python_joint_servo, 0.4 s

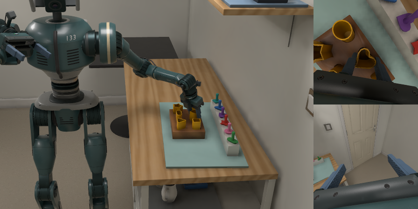R joints 68 25 -28 126 -119 83 12, 446 -26 1347, 61 72 -32, 79 -57 23, 110. L joints -46 26 60 108 -149 96 89, 50 628 887, -21 27 -94, 79 61 0, 44. Torso joints 485. Base. Camera 1718 244 1797, -89 10 -45, 10 99 2
right.servo_j([1.179, 0.432, -0.481, 2.194, -2.079, 1.448, 0.201])
right.gripper.move(0.110)
left.servo_j([-0.800, 0.455, 1.039, 1.893, -2.597, 1.676, 1.553])
left.gripper.move(0.044)
torso.move(0.485)
base.move(0.000, 0.000, 0.000)

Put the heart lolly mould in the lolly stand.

left.servo_j([-0.795, 0.451, 1.025, 1.878, -2.606, 1.655, 1.552])
left.gripper.move(0.040)
